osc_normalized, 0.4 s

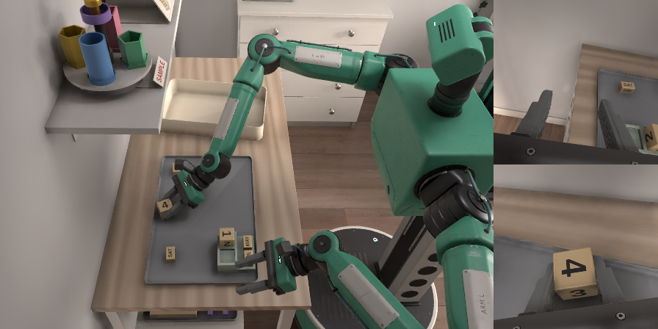R 767 15 35, 74 33 -59, 40 -91 1, 39. L 548 318 190, 87 2 -49, 2 -100 -1, 54. Base. Camera 583 751 1060, -5 -66 -75, -100 4 4

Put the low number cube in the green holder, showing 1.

[-0.075, 0.095, 0.163, -0.005, 0.002, 0.272, 0.99, 0.000, 0.000, 0.000, 0.000, 0.000, 0.000, 0.02, 0.000, 0.000, 0.000]
